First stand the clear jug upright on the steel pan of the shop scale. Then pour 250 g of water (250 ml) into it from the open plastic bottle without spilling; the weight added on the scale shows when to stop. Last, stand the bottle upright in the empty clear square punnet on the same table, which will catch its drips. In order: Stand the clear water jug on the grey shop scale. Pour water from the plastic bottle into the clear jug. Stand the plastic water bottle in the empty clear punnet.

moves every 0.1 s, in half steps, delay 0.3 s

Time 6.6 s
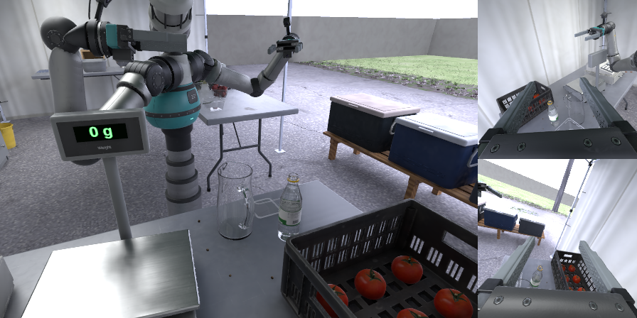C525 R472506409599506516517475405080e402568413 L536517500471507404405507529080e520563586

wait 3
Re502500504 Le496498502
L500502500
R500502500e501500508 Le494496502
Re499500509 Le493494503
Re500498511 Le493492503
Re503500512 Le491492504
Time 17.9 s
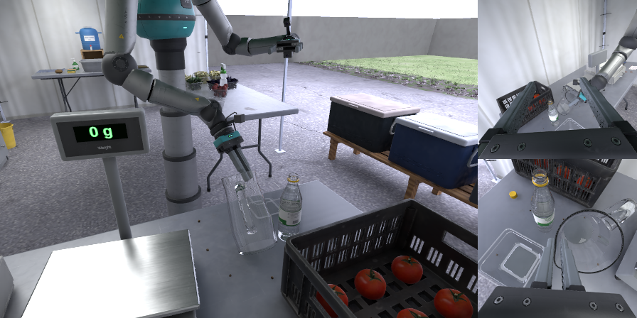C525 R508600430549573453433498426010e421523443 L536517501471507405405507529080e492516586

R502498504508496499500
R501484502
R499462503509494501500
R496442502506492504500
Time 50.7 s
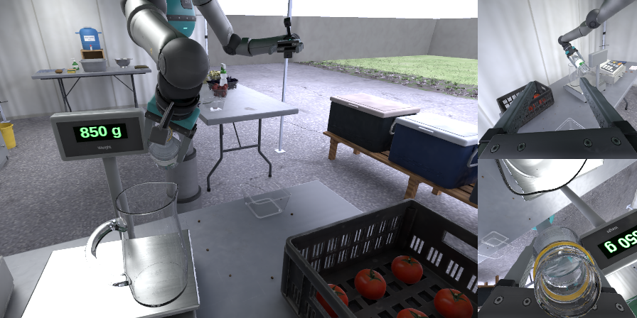C525 R460558386466580550410458507061e451488412 L536517500471507405405507529080e492516586

hold
hold
hold
hold
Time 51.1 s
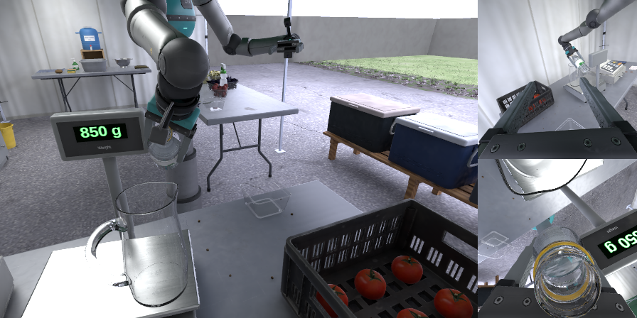C525 R460558386466580550410458507061e451488412 L536517500471507405405507529080e492516586

hold
hold
hold
hold
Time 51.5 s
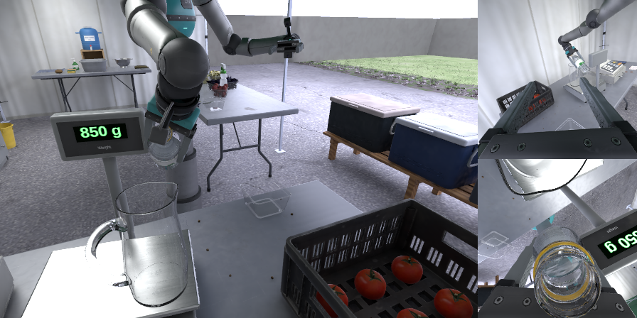C525 R460558386466580550410458507061e451488412 L536517500471507405405507529080e492516586

hold
hold
hold
hold
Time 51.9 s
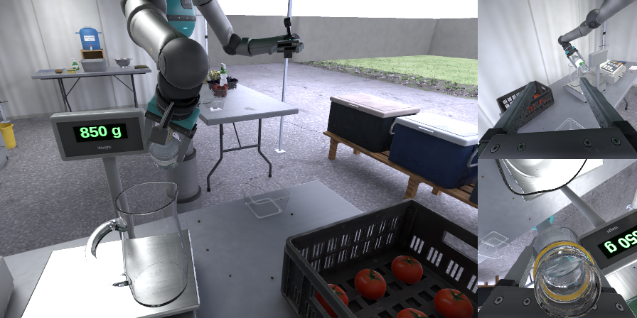C525 R460558386466580550410458507061e451488412 L536517500471507405405507529080e492516586

hold
hold
hold
hold
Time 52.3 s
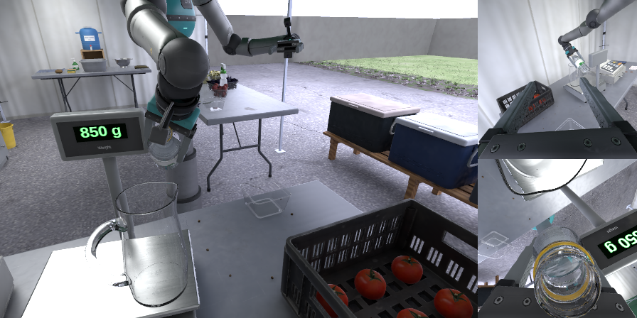C525 R460558386466580550410458507061e451488412 L536517500471507405405507529080e492516586

hold
hold
hold
hold
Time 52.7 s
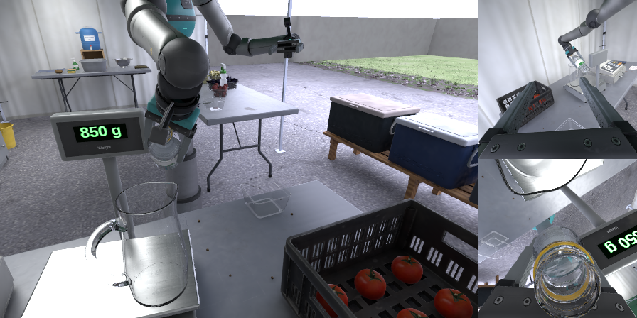C525 R460558386466580550410458507061e451488412 L536517500471507405405507529080e492516586

hold
hold
hold
hold
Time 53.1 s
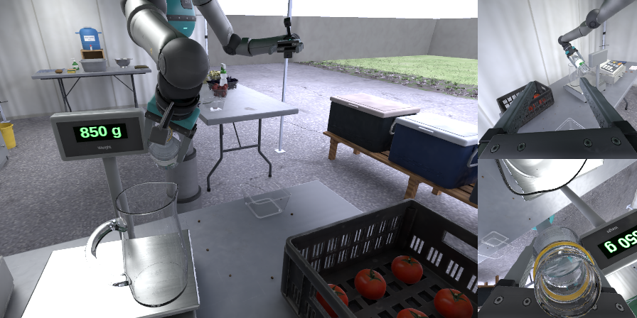C525 R460558386466580550410458507061e451488412 L536517500471507405405507529080e492516586

hold
hold
hold
hold
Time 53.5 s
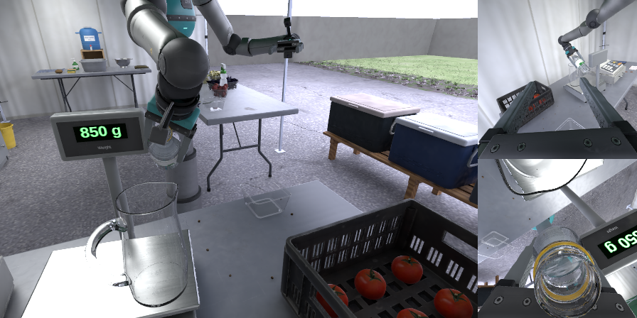C525 R460558386466580550410458507061e451488412 L536517500471507405405507529080e492516586

hold
hold
hold
R501506493487502501500e460522497
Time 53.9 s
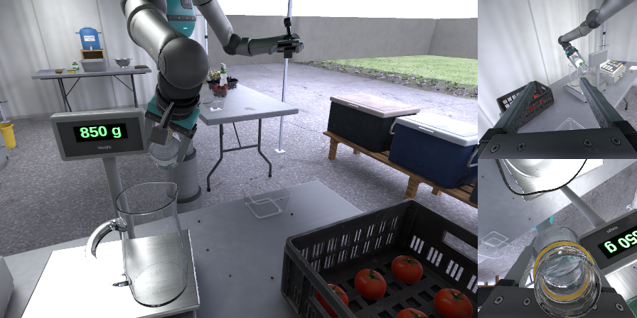C525 R460558386466580550410458507061e451488412 L536517500471507405405507529080e492516586

R501516497480500504500e430540499
R497522508480498504500e434538502
R500520504476500504500e442530507
R501516497469500504500e448522504
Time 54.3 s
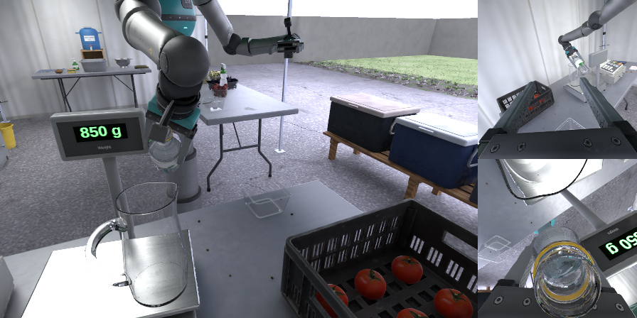C525 R460560384466582545410457510061e448490412 L537517500471507405405507529080e492516586

R501514493467500505500
R500512489467500503500
R498508486467500503500
R498506486467500505500
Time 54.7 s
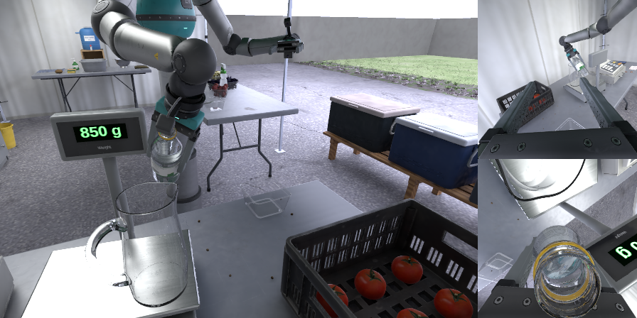C525 R460565385463589527411457518061e434497413 L536517500471507405405507529080e492516586

R498504486467500505500
R499502487468500502500
R501500491481500501500
hold
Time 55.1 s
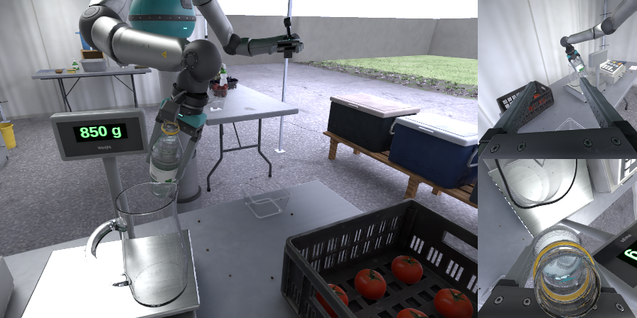C525 R460567382460592503413461529061e427500414 L536517500471507405405507529080e492516586

hold
R501498502500500500500
hold
hold
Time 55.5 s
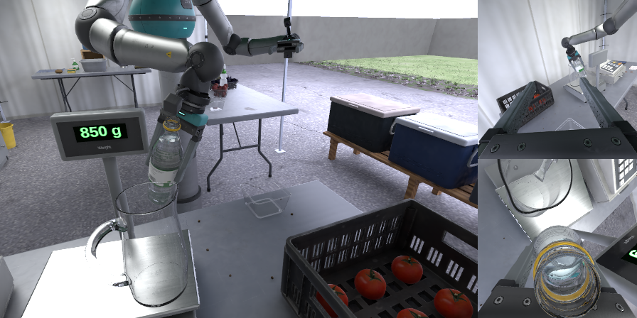C525 R459568380459591493413464534061e425500415 L536517500471507405405507529080e492516586

R500496500
hold
hold
hold
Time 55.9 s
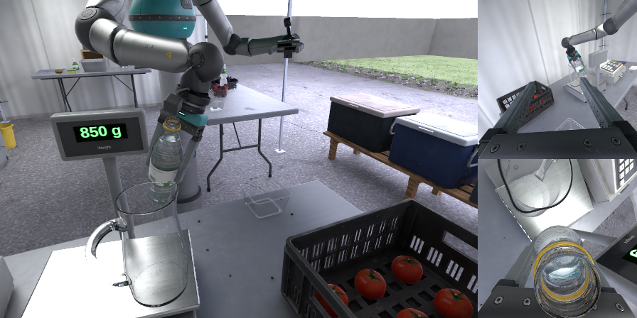C525 R459568380459591492413464534061e425501415 L536517500471507405405507529080e492516586

R506498504499498498500
R516498506497494497500
R531498511496488495500
R544500517496482491500
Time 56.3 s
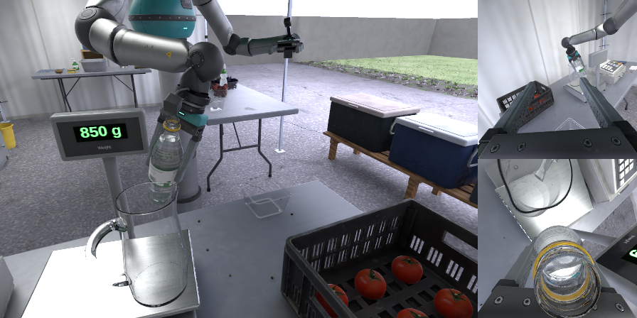C525 R459568380459591492413464533061e425500415 L536517500471507405405507529080e492516586

R557504522495476487500
R565508527494472485500
R569512532493472483500
R568518533492470482500
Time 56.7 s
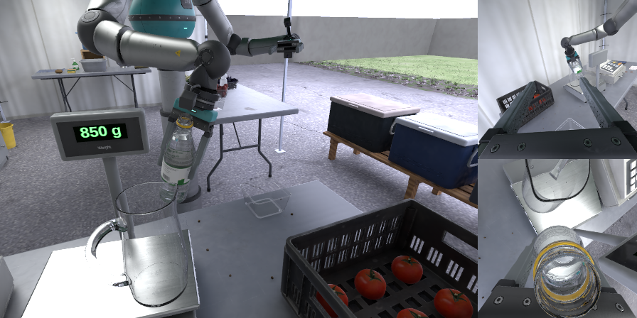C525 R467568383466593485408470525061e425501416 L536517500471507405405507529080e492516586

R562528535492470482500
R557536537493470483500
R553544539493470483500
R548548538495470483500
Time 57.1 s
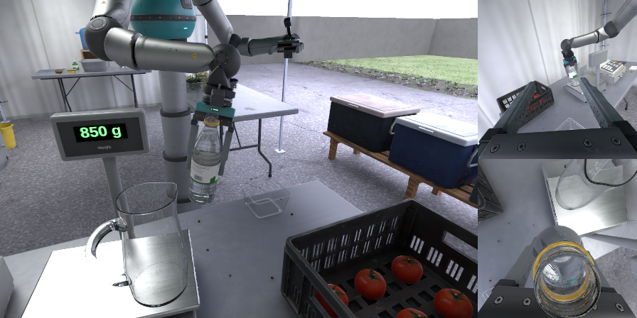C525 R482572389482595474402483505061e427505418 L536517500471507405405507529080e492516586

R539542536496474484500
R529534529495480489500
R521524519497486493500
R512514512498492494500
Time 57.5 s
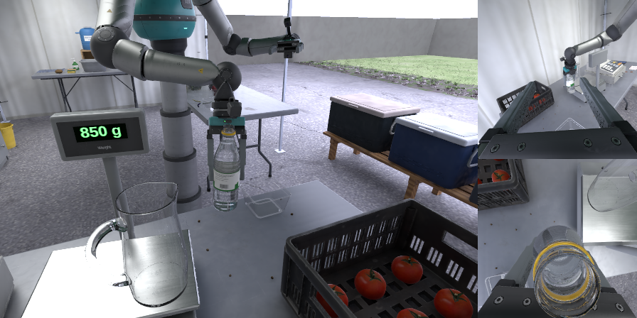C525 R493583397501595468402495483061e427509422 L536517500471507405405507529080e492516586

R505504507
hold
hold
hold
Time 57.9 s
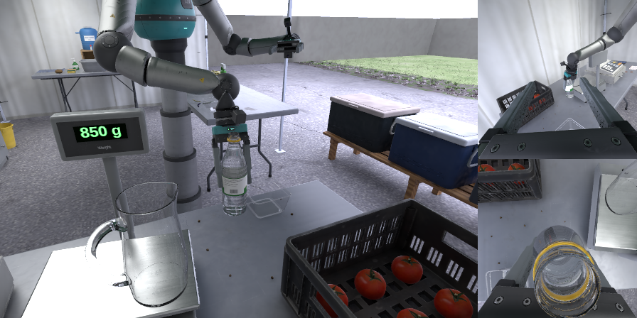C525 R497588401509593465403500474061e427512425 L536517500471507405405507529080e492516586

R500500500 L500502500
R500510500e499514503 L498512501e498512501
R500524500e499530503 L498528501e498528501
R498536501e498540501 L500540500e498540501
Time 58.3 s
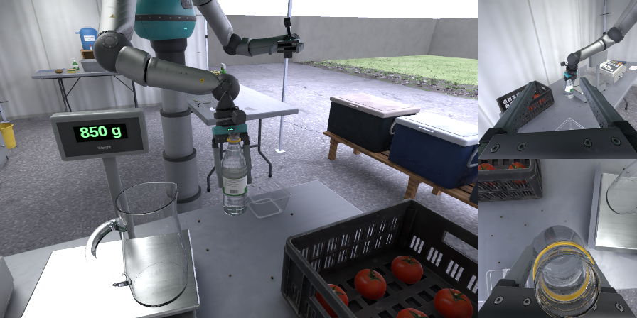C525 R497588401509593466403500474061e427512425 L536517500471507405405507529080e492516586

R500546500e501544502 L500550500e499544498
R500548500e502544504 L500552500e498544496
R500542500e500540500 L501546502e499542498
R500536500e499540498 L501540502e500540500
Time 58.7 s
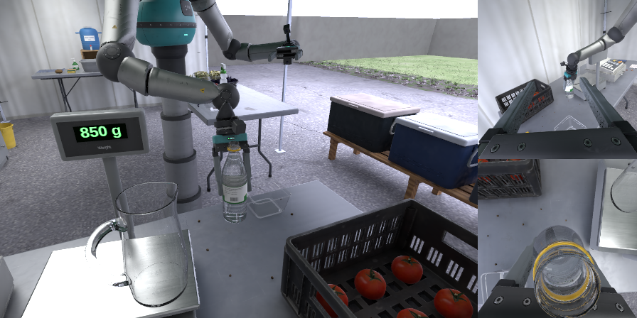C525 R497595401509593466403500474061e427518426 L536524500471507404405507529080e492521586

R501536502e499540498 L500538500e499540503
R501536502e499540498 L500538500e499540503
R500536500e499540498 L501540502e498542501
R500536500e497540499 L501540502e498542501
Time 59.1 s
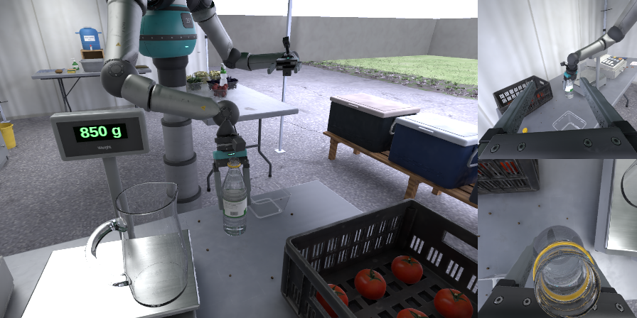C525 R497605401509593466403500474061e427527426 L536534500471507405405507529080e492531585

R498536501e497540499 L498540501e498542501
R498538501e499540498 L498540501e498540501
R500532500e499538498 L500536500e501540502
R501520502e498532494 L500524500e502534504
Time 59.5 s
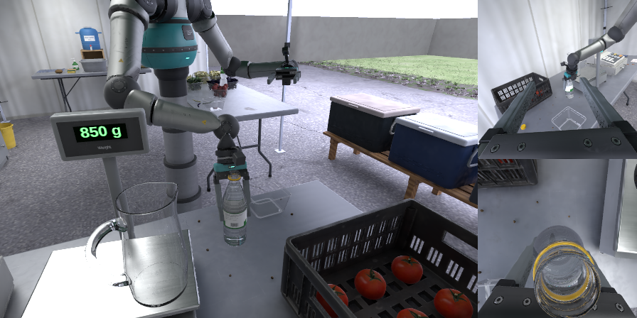C525 R497614401509593466403500474061e427536426 L536543500471507404405507529080e492540585

Re498516496
hold
hold
R500500500
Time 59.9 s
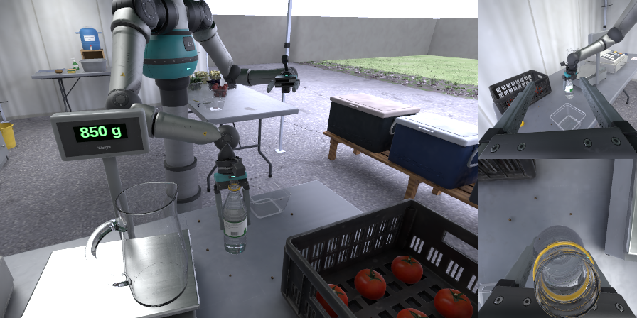C525 R497621401509593466403500474061e427544426 L536550500471507405405507529080e492548586

hold
hold
R501500502
R501504502
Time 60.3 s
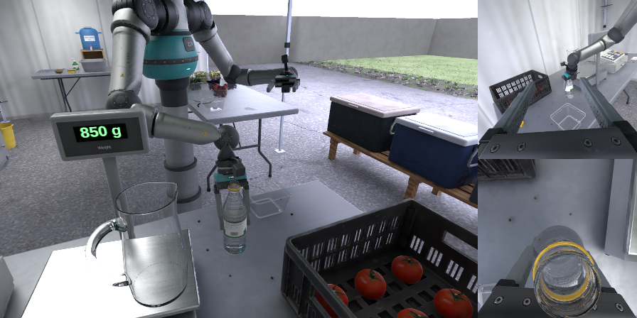C525 R497621401509593466403500474061e427545426 L536549500471507405405507529080e492548586

R500508500
R500510500
R500510500
R501506502
